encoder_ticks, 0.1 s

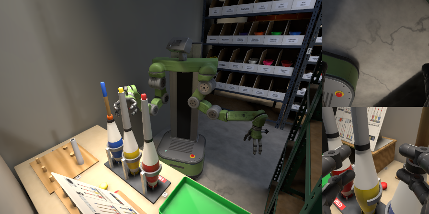R joints 14 -19 82 83 60 -78 92, 620 -190 936, 94 34 -7, 34 -94 0, 58, tips 18 -37 146, 18 37 146, -18 37 146, -18 -36 146. L joints 74 -30 86 50 129 136 -106, 187 561 513, 0 0 -100, 94 33 0, 126, tips 18 74 147, 18 -74 147, -18 -74 147, -18 74 147. Torso joints 335. Base. Camera 1274 258 1341, -84 -31 -45, -32 95 -5
2212,1837,2983,2987,2731,1160,3094,58,18,-37,146,18,37,146,-18,37,146,-18,-36,146,2888,1709,3029,2619,3519,3595,846,126,18,74,147,18,-74,147,-18,-74,147,-18,74,147,335,0,0,2048

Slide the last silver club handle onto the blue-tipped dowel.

2317,1845,2951,2961,2880,1132,3011,58,18,-37,146,18,37,146,-18,37,146,-18,-37,146,2888,1709,3028,2620,3519,3593,847,126,18,74,147,18,-74,147,-18,-74,147,-18,74,147,335,0,0,2048
